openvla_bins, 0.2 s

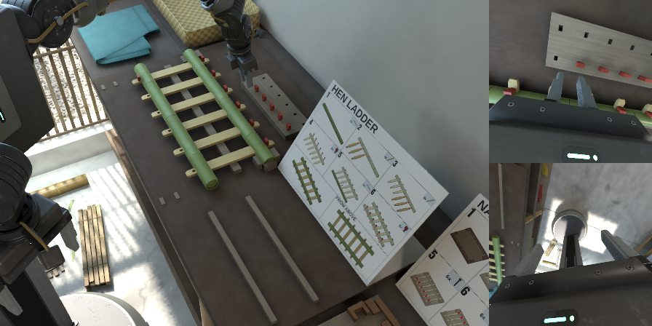R -298 163 754, 0 67 74, -48 65 -59, 110. L 7 -262 1612, 15 61 78, 46 65 -60, 26. Base. Camera 1092, 0 -67 -74

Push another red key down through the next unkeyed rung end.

128 128 128 128 128 128 255 143 129 127 128 128 128 60 128 128 128
